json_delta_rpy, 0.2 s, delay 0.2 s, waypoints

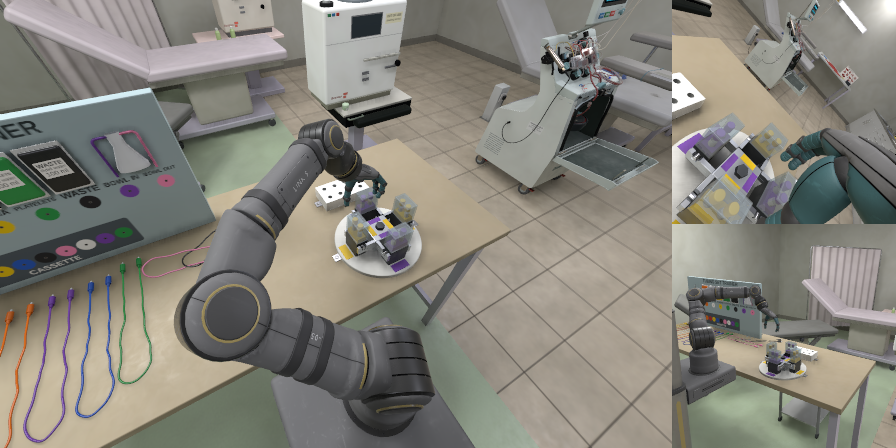R 399 -151 226, 0 0 -100, -1 -100 0, 70, tips 13 -2 104, 18 80 105, 3 80 106. Base. Camera 9 123 672, 58 -30 -75, -46 -89 0

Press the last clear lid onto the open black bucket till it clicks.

{"done": true}
